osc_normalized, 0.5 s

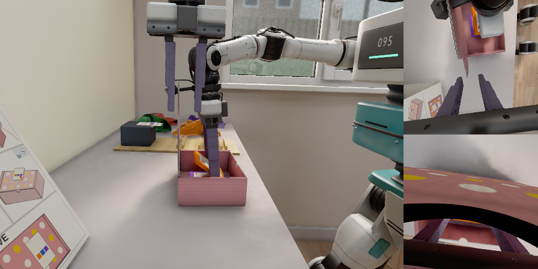R 534 -8 55, -11 -1 -99, 5 -100 0, 87. L 601 151 222, 1 -1 -100, -100 -5 -1, 36. Camera 584 652 277, -3 -98 -21, -100 3 3

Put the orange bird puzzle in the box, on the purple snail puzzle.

[0.021, 0.006, -0.134, -0.002, 0.006, 0.000, -0.59, 0.000, 0.000, 0.000, 0.000, 0.000, 0.000, 0.44]
